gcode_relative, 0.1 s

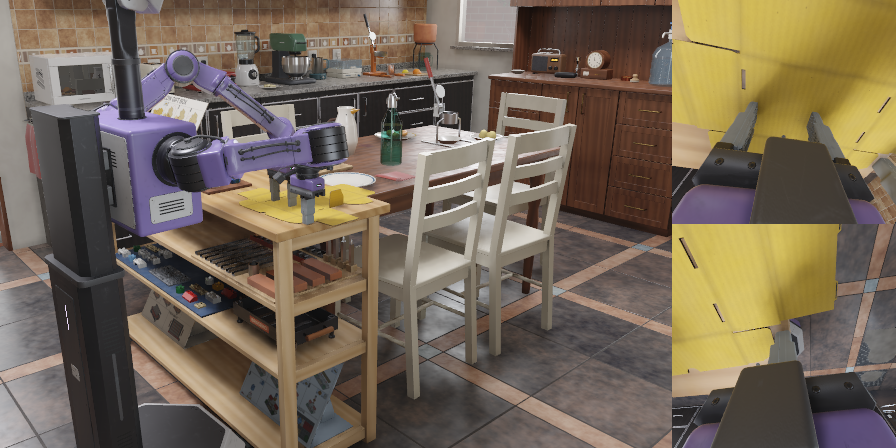R 461 -159 14, 0 0 -100, 1 -100 0, 0. L 531 41 15, 0 0 -100, 1 -100 0, 72. Base. Camera -640 -1480 571, 64 70 -32, 74 -68 -1

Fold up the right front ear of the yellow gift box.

T1 G91 G1 X0.1 Y2.6 Z0.3 A0.0 B-0.7 C0.0 S0.0
T2 G91 G1 X0.0 Y0.0 Z0.0 A0.0 B0.0 C0.0 S72.4
